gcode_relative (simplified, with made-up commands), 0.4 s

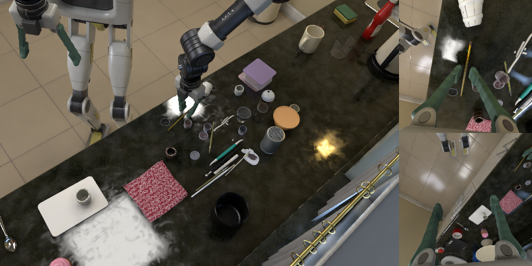R 431 44 333, 0 0 -100, 0 100 0, 124. L 332 428 25, 0 1 -100, 57 82 0, 20. Camera 1053 414 1065, -52 6 -85, -8 99 12

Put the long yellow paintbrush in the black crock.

T1 G91 G1 X0.0 Y0.1 Z0.0
T2 G91 G1 X-0.4 Y0.0 Z-12.8 A-0.2 B0.2 C0.1 S9.9
